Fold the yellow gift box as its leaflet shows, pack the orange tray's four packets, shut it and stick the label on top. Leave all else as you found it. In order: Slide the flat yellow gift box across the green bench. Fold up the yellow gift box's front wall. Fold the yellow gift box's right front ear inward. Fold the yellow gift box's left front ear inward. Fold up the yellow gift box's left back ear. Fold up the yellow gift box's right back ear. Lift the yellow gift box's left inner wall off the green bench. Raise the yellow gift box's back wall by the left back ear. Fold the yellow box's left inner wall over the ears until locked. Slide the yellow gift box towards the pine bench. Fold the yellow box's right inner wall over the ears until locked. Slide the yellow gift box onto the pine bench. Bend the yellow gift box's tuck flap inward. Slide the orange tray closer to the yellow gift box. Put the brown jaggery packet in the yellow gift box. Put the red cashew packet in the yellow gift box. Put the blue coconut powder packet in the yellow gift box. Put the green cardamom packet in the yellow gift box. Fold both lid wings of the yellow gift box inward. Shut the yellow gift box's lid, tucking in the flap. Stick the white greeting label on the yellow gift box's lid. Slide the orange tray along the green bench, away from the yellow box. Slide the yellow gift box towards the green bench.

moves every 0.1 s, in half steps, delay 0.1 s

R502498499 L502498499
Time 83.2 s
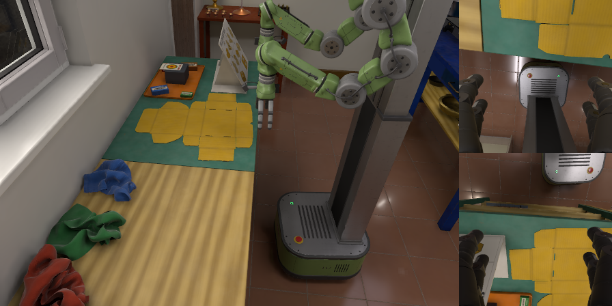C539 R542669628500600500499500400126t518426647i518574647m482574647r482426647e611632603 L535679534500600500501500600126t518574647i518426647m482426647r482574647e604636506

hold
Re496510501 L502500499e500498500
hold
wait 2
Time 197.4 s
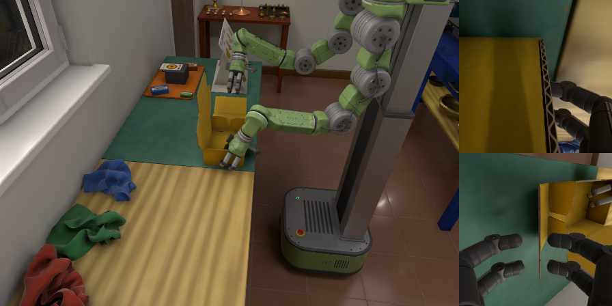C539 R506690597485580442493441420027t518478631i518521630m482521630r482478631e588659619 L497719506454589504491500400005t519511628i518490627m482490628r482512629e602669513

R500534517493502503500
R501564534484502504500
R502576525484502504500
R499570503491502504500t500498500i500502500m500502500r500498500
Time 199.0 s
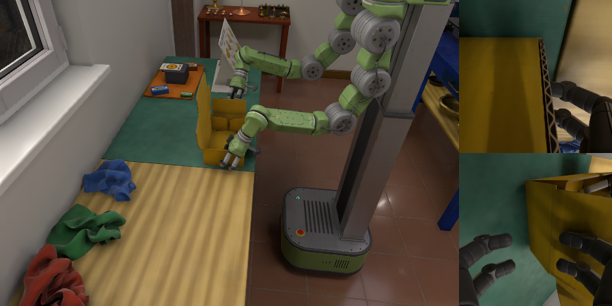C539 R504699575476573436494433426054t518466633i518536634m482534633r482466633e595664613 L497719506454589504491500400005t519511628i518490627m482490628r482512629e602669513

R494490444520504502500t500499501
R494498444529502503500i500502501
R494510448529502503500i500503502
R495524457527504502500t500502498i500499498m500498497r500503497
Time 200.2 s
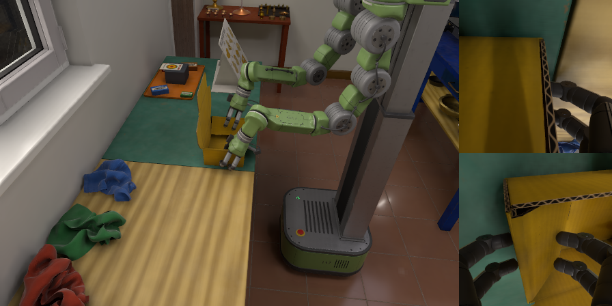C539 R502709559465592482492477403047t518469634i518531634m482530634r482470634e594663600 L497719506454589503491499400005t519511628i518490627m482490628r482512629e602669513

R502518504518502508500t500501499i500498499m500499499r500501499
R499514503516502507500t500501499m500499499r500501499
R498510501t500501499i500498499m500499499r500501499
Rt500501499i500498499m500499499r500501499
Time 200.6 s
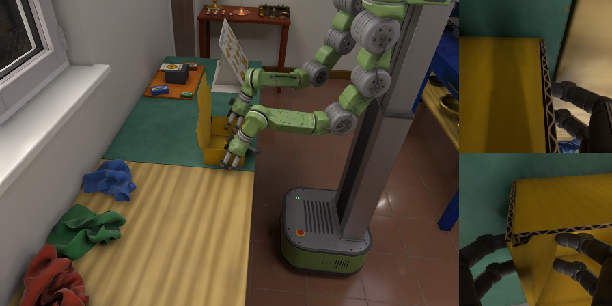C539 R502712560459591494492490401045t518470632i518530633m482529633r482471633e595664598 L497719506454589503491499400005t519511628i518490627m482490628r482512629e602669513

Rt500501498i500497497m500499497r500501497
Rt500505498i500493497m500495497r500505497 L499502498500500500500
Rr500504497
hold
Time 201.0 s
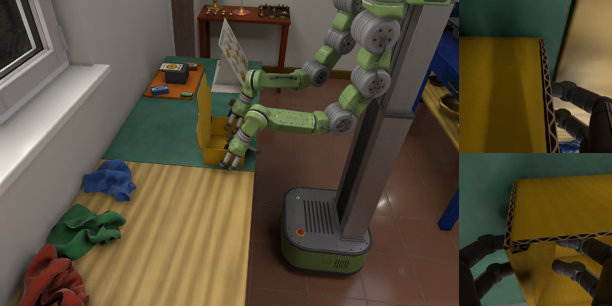C539 R502713560459591495492491401042t518472630i518530631m482527630r482473630e595664598 L498719506456590502491498400005t519511628i518490628m482490628r482511629e601668513

Rt500502500m500498500r500502500
Ri500496499r500502500
Rt500502500i500495499m500498500r500502500
R503500501501500502500t500502499i500494498m500497499r500503499
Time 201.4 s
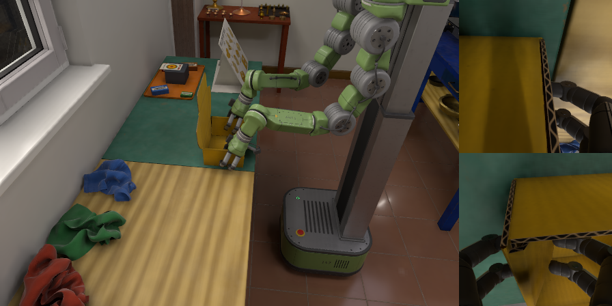C539 R501713560459591495492491401035t518476630i518527630m482523629r482477629e596664598 L497719506455589503491499400005t519511628i518490628m482490628r482511628e602669513

R503502503502500504500t500504499i500491498m500495499r500505499
R502502504500500504500t500505498i500491497m500495498r500506498
R502502504500500506500t500505499i500490497m500494499r500506499 Lr500489494
R502502504500500506500t500505499i500491497m500494498r500506498
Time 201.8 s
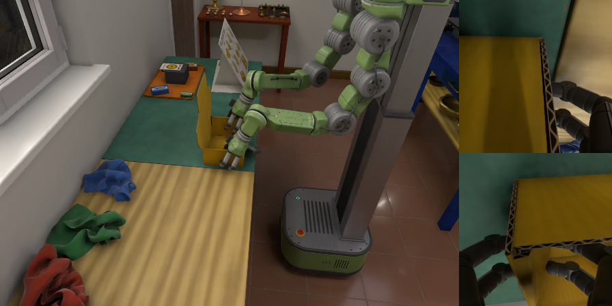C539 R501713561457590495491491401028t518479629i518523630m482519628r482480629e597665599 L497719506455589503491499400005t519511628i518490628m482490628r482511628e602668513

R503502503500500506500t500505499i500491497m500494499r500506498 L500502500i500510495
R502502504t500505499i500490497m500494498r500507498
R502504506499500503500t500505499i500489496m500493497
R502504506496500502500t500506498i500488495m500491496r500508497 Lt500495497
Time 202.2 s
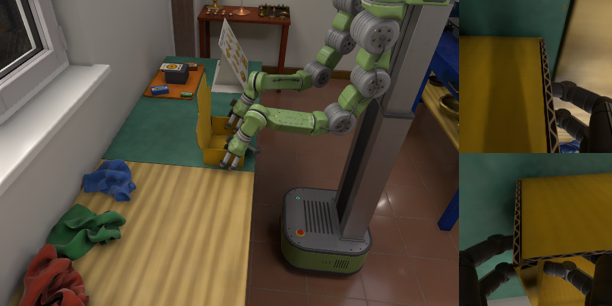C539 R501713561453588496492491401022t518482629i518520630m482516629r482483628e599665600 L497719506455589503491499400005t519511628i518490628m482490628r482511629e602668513

R502504506494500502500i500487494m500490495r500508496
R500502506492500501500i500486493m500489494r500509495
R501502508492500501500t500506497i500486493m500488493
R503502507492500501500i500485493m500487493r500509495
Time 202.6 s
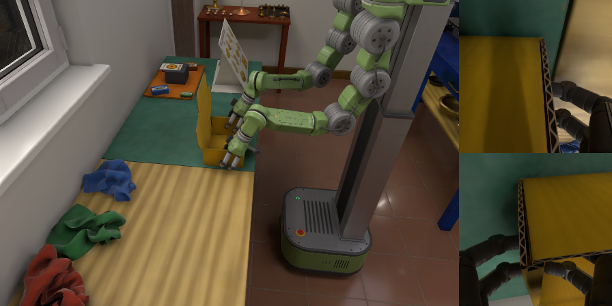C539 R501713562453588492492486401021t518483628i518520630m482517629r482485628e600666601 L497719506455589503491499400005t519511628i518490628m482490628r482511629e602668513

R503500507492500501500t500507498i500484492m500486492r500510495 Li500510494
R500500506492502501500
R500498506492502501500t500507497i500483490m500484490r500510494
R502496506490502502500
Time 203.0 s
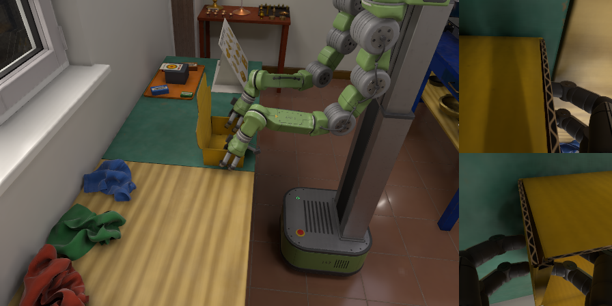C539 R502713562452587487493481402020t518483628i518520630m482517629r482486628e601667602 L497719506455589503491499400005t519511628i518490628m482490628r482511629e602668513

R500496506490502502500t500508497i500481489m500482488r500511493
R500496504492500501500
Rt500509497i500481488m500480487r500512493
R500496504t500510496i500480487m500479485
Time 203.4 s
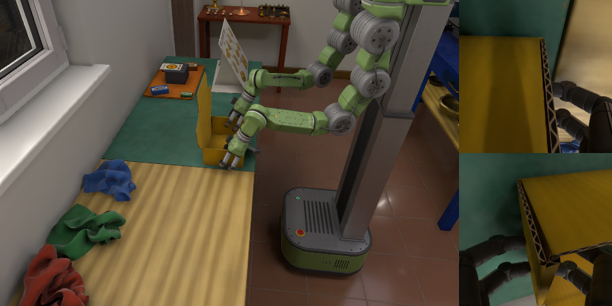C539 R502713562452586482493476403020t518483628i518519631m482518630r482486628e602667603 L497719506455589503491499400005t519511628i518490628m482490628r482511629e602668513

Ri500479487r500513492
Rt500511496i500478486m500478484r500514492
R500494504496502502500
R500494504494502500500i500477485m500477483r500515491
R500494504492502501500t500512495i500476484m500476482r500516490
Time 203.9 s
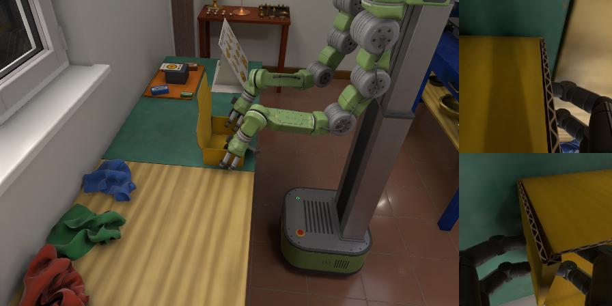C539 R502713562452586482493475403020t518483628i518519631m482518630r482486628e603667604 L497719506455589503491499400005t519511628i518490628m482490628r482511629e602668513

R500494504492502501500
R499492503493502503500t500513495i500476483m500475480r500517490
R499492503493502503500
R499492503492502501500t500514494i500476482m500474479r500518489
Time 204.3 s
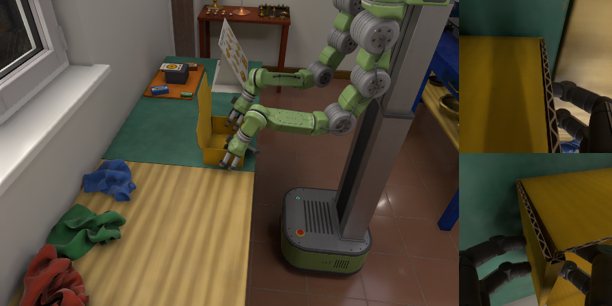C539 R502713562452585479493472404018t518483628i518517630m482517629r482487628e603667604 L497719506454589503491499400005t519511629i518490628m482490628r482511629e602668513

Ri500476481m500473478r500518488
hold
hold
R500492500509500501500t500509496i500483489m500480486r500512493
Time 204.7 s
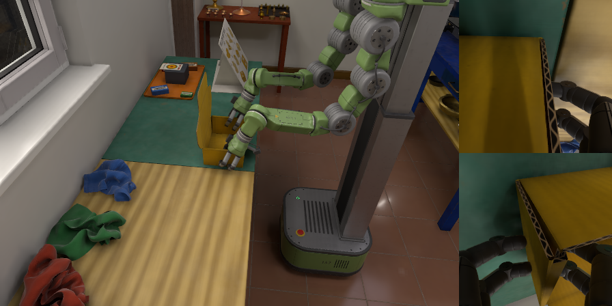C539 R502713562452585478493471405017t518483628i518517630m482517629r482488628e603667604 L497719506454589503491499400005t519511629i518490628m482490628r482511629e602668513

R499488498522500500500t500502500i500495498m500494498r500503499 Lr500489495
R499488498526502500500t500499500i500501500m500501501r500501500
R501490497528502499500t500498500m500503501r500499500
R501494497525500498500t500497499i500502499r500499499
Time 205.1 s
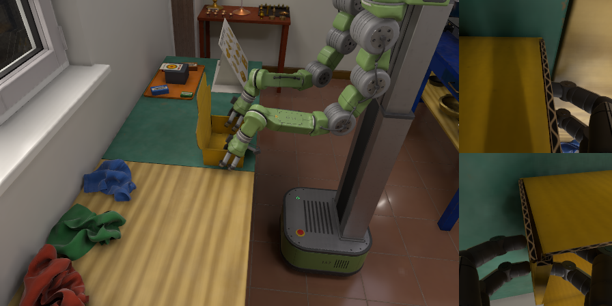C539 R502712562452588493492487401019t518483629i518518631m482517630r482486629e600666601 L497719506455589503491499400005t519511628i518490628m482490628r482511629e602668513

R500500496521500498500t500496500i500502500m500504500r500498499 Lr500489494
R500514496513500499500t500495501i500505500m500505500r500493500
R500520496r500491501
R504516498t501497502r500491502
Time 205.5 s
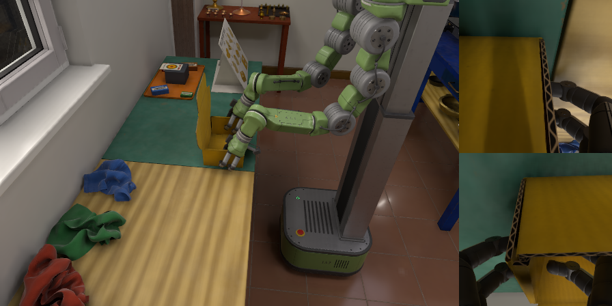C539 R501713561453588504492500400027t518479629i518522631m482522630r482481629e597664597 L497719506455589503491499400005t519511629i518490628m482490628r482511629e602668513

R502504499r500495501
Rm500501501r500499501
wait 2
Rr500501500
R503498501
R504498505
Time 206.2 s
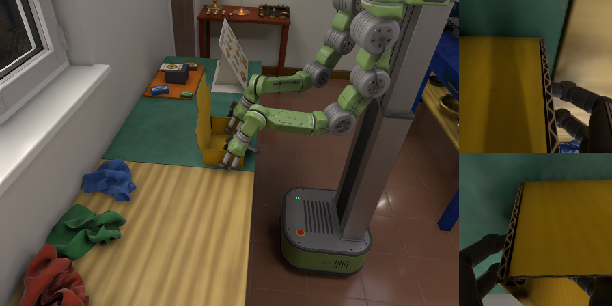C539 R501715561453588504492500400032t519476631i518524631m482524631r482476630e597665597 L497719506455589503491499400005t519511629i518490628m482490628r482511629e602668513

hold
hold
hold
R503498501496500500500t500504500i500496500m500496500r500504500
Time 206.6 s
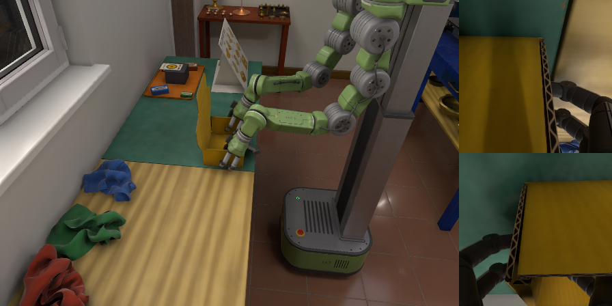C539 R502714562453588504492500400032t519476631i518524631m482524631r482476630e598665598 L497719506455589503491499400005t519511629i518490628m482490628r482511629e602668513

R503498503492500501500t500502499i500495498m500495498r500504499
R502498504492500501500t500508496i500485493m500486493r500513494
R502498504492500501500t500509495i500482490m500484491r500516492
R502496504490500502500t500513493i500477486m500481488r500520488
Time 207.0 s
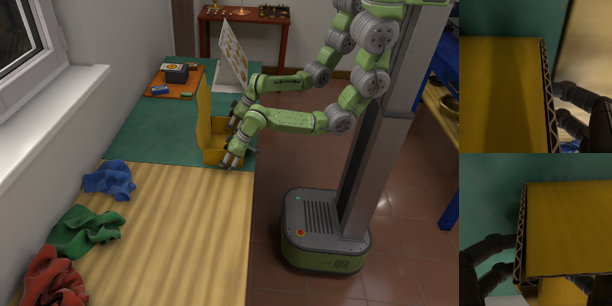C539 R502714562453588500492496400025t519480629i518521630m482518629r482481629e599665599 L497719506455589503491499400005t519511629i518490628m482490628r482511629e602668513

R503498507491500499500t500513493i500475483m500479486r500520487
R503498507491500499500t500512494i500476484
R502496506492500501500i500478485m500479487r500518488
R501494502492500501500t499513494i500482491m500479489r500520489
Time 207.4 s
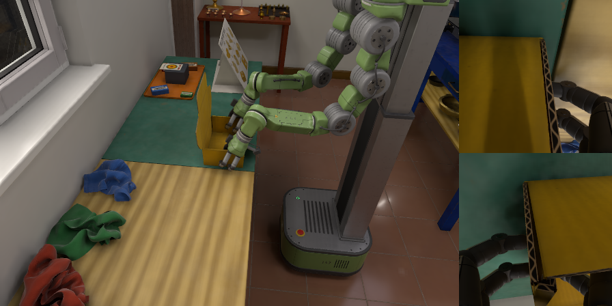C539 R502714562453588494492489401007t519487626i518510625m482512625r482489625e600666601 L497719506455589503491499400005t519511629i518490628m482490628r482511629e602668513

R499494503492500501500
R500496504490500502500t500513494m500478487
R502496504490502502500t501513493i500481487m500477484r500520486
R502494504489502500500
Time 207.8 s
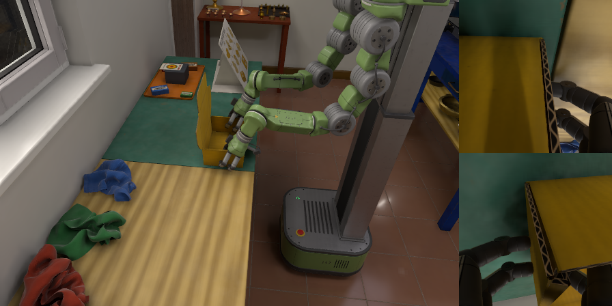C539 R502714563452587489493484402005t518489627i518510628m482512628r482490627e601666602 L497719506455589503491499400005t519511629i518490628m482490628r482511629e602668513

R499492503487502501500
R499490503488502503500
R501490502488502503500t499513491m500475481
hold
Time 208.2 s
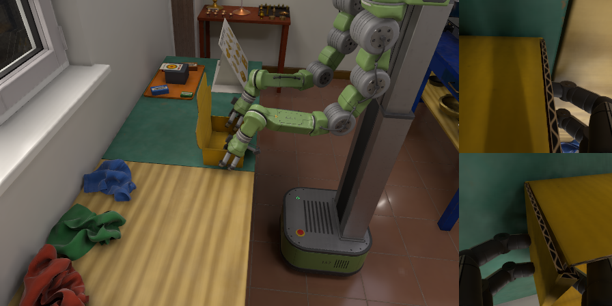C539 R502714563452586484493478403006t519488628i518510629m482513629r482491627e603667603 L497719506455589503491499400005t519511629i518490628m482490628r482511629e602668513

hold
R500504500508502499500t500512493i500482487m500477483r500516489
R500512500523502499500t501508495i500487491m500482487r500511493
R500518500532502498500t501504498i500493495m500487491r500507496
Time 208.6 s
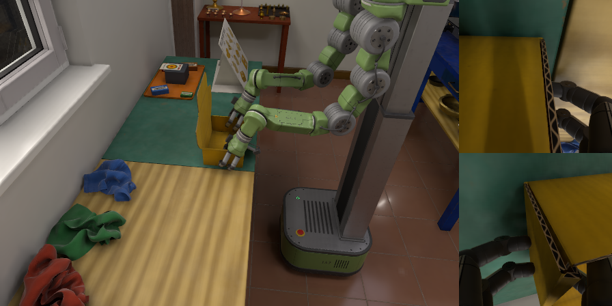C539 R502714563452587485493480402006t518489628i518510629m482513629r482491627e602667603 L497719506455589503491499400005t519511629i518490628m482490628r482511629e602668513

R503522501531502496500t501502499i500495497m500491494r500505498
R503528503518502497500t500500501i500498499m500494496r500503499 Li500510493
R503536503t500499501i500499501m500496498r500502500
R504538505t500498501i500501502m500497500r500501500
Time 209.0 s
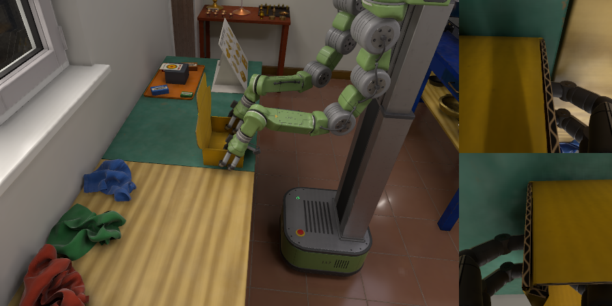C539 R502715563452588503492499400006t519489627i518511627m482511626r482489627e598665599 L497719506455589503491499400005t519511629i518490628m482490629r482511629e601668513

R504534505i500502503m500498501r500501501
R506534504i500502502m500499501
R506540504i500499499m500501502r500500501
R507542506t500499501
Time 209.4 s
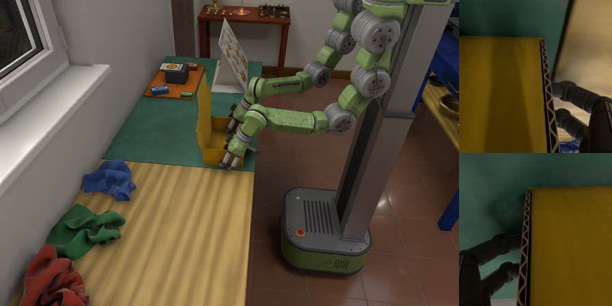C539 R501718563453588503492499400009t519487628i518512629m482511627r482488627e598665598 L497719506455589503491499400005t519511629i518490628m482490629r482511629e601668513

R505540507t500502500i500497499m500498501r500503500
Rt500503500
hold
Rt500501500i500499500r500502500
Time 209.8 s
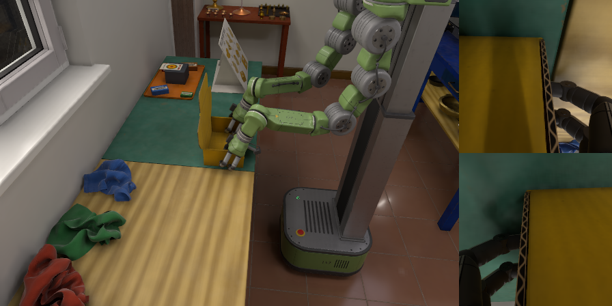C539 R502719563455589503492499400007t519488629i518510628m482510628r482488628e597665598 L497719506455589503491499400005t519511629i518490628m482490629r482511629e601668513

R505530507m500499500r500501500 L501506502
R505524507t500499500i500501500m500501500r500499500 L500510500502500504500
R504516505t500498500i500502500m500502500r500498500 L500514500504500505500
R503508503t500497500i500502500m500502500r500497500 L502516499
R501502502t500497500i500503500m500503500r500497500 L502518499i500510494
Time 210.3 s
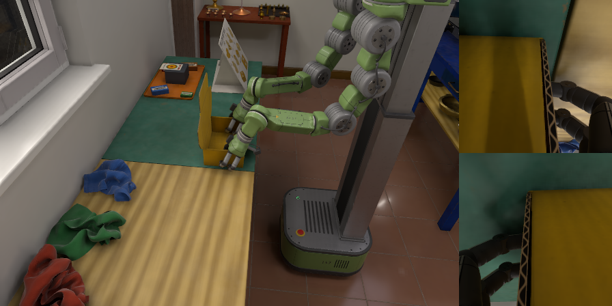C539 R502719563455589503491499400010t519486629i518512628m482512629r482487628e597665598 L497719506454589503492500400005t519511629i518490628m482490628r482511629e602669513

R501490502502498504500t500494500i500506500m500506500r500494500 L502518499502502506500i500509495r500488493
R503466501502498499500t500495501i500506502m500507501r500495502
R504440498500500494500t500496501i500505502r500495502
R503420497499500487500i500503502
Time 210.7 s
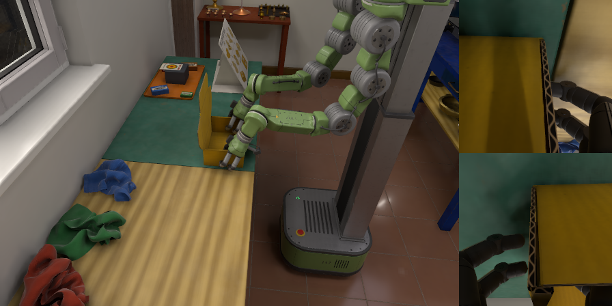C539 R502713563456590504492500400021t519481630i518518629m482518629r482482629e597664598 L497719506454589504492500400005t519511628i518490627m482490628r482511629e602669513

R503410497498504484500t500501501i500500501m500500501r500500501
R501404493492520486500
R500402489487538488500
R500398483481556490500
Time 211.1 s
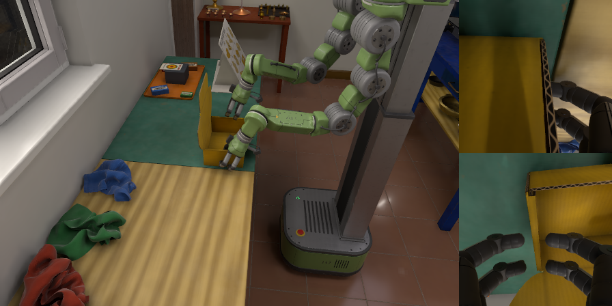C539 R504694563465594503482497402022t519481631i518519630m482519630r482481631e591659596 L497719506454589504492500400005t519511628i518490627m482490628r482511629e602669513

R501398480478568494500
R501398480477574496500e463450474
R498398479475574497500e462440476 Le513506501
R488402477476574495500
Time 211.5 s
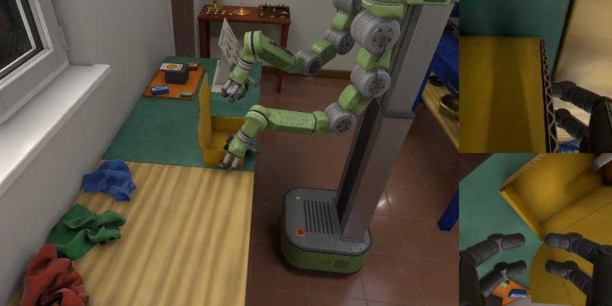C539 R504672559470595503437483424021t519481631i518519630m482519630r482481631e584649591 L497719506454589504492500400005t519511628i518490628m482490628r482511629e602669513

R481406473476574495500
R465410467478574498500
R450416462480574498500
R442426463481568497500
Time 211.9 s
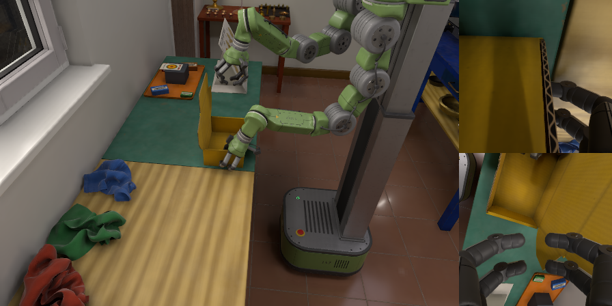C539 R498652553474596502407475472021t519481631i518519630m482519630r482481631e575631585 L497719506454589504492500400005t519511628i518490628m482490628r482511629e602669513

R439438471484558498500
R431470485490536496500
R430498498496512495500e442458491
R454508504e462486496 Le512504502
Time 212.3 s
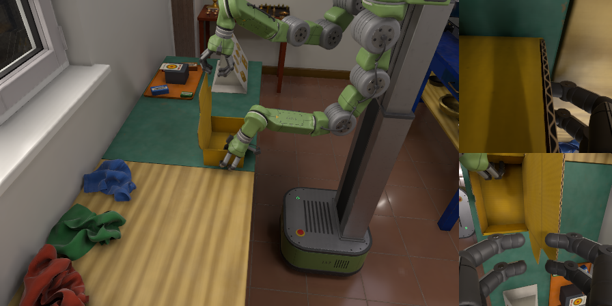C539 R485642548479598502403479508021t519481631i518519630m482519630r482481631e562612580 L497719506454589504492500400005t519511628i518490628m482490628r482511629e602669513

R483506500
R497502499498500501500
R502504499500500500500
hold
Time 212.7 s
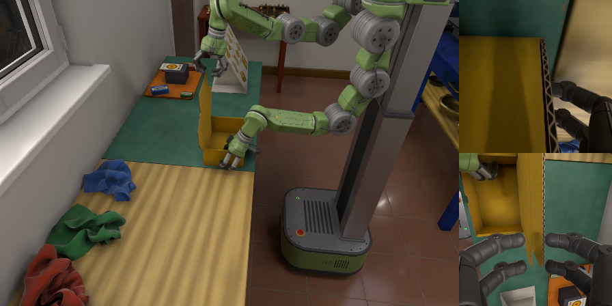C539 R481643549480598501402480508021t519481631i518519630m482519630r482481631e558609580 L497719506454589504492500400005t519511628i518490628m482490628r482511629e602669513

R497504499t500503500i500497500m500497500r500503500
R489510500t500502499i500497499m500497499r500503499
R481518501t500507496i500490495m500490495r500510495
R485520500t500500499i500498499m500498499r500502499
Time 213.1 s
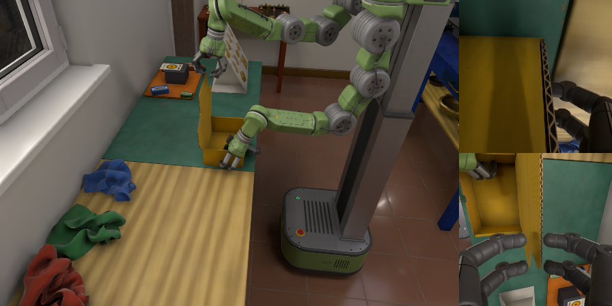C539 R479645549480598502402479508017t519483630i518516630m482517630r482483630e557610580 L497719506454589504492500400005t519511628i518490627m482490628r482511629e602669513

R491518499t500504498i500494497m500494497r500507497
R497512499t500499502i500501503m500501503r500499503
Rt500503502i500498503m500498503r500502503
R502500499t500503502i500498503m500498503r500502503
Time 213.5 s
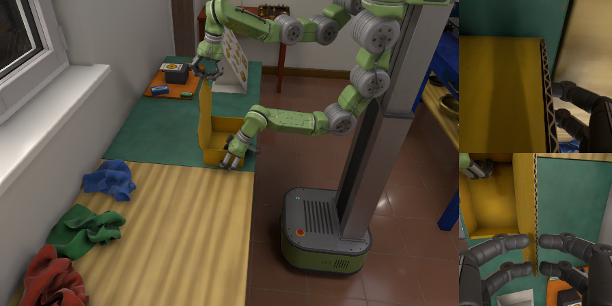C539 R477648549479598502402479508009t519486629i518512629m482512629r482488629e556611580 L497719506454589504492500400005t519511628i518490627m482490628r482511629e602669513

Rt500504501i500496501m500496501r500504501
Rt500505500i500495500m500495500r500505500
Rt500504500i500495500m500495500r500505500
Rt500504500i500499500m500495500r500502500
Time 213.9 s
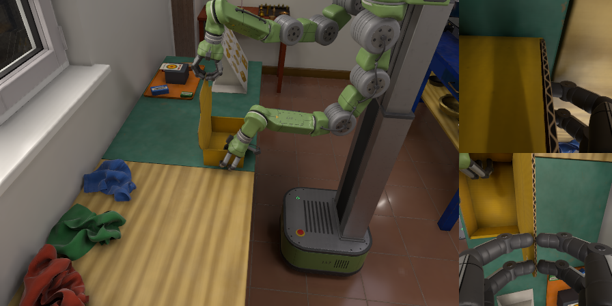C539 R478648549479598502402479508001t519491631i518508631m482509631r482491631e556611580 L497719506454589504492500400005t519511628i518490627m482490628r482511629e602669513

Rt500500499i500497498m500497498r500503498
Rt500506495i500489492m500489492r500512492
R501500497t500511491i500481486m500482486r500519486
Rt500513490i500479484m500479484r500523483
Ri500480486
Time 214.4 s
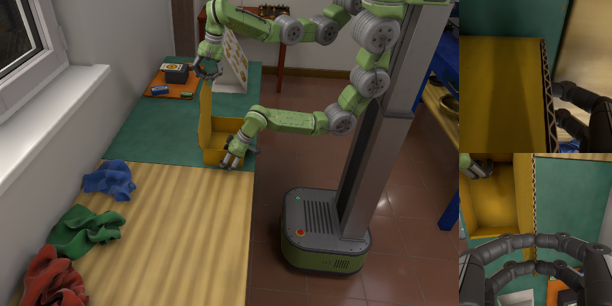C539 R478648549480598502402479508000t519492630i518507630m482506630r482492631e556611580 L497719506454589504492500400005t519511628i518490627m482490628r482511629e602669513

Rm500480486
R504500498
R514500498
R524500497
R529502497
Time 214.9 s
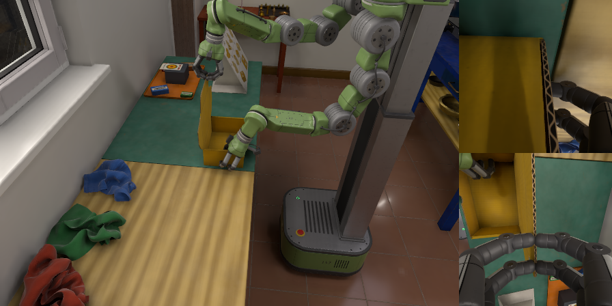C539 R479648549480598502402480508000t519492630i518507630m482506630r482492631e557612580 L497719506454589504492500400005t519511628i518490627m482490628r482511629e602669513

R529504497
R529506497
R526508496
R520516496
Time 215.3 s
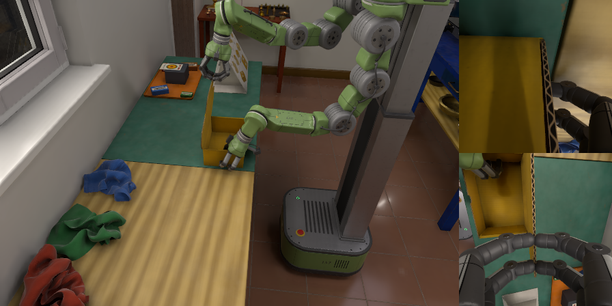C539 R485648549479598502403479508000t519492630i518506630m482506630r482492631e562615580 L497719506454589504492500400005t519511628i518490627m482490628r482511629e602669513

R514524497
R511534495500500500500
R513544495501500502500
R516554496503500503500
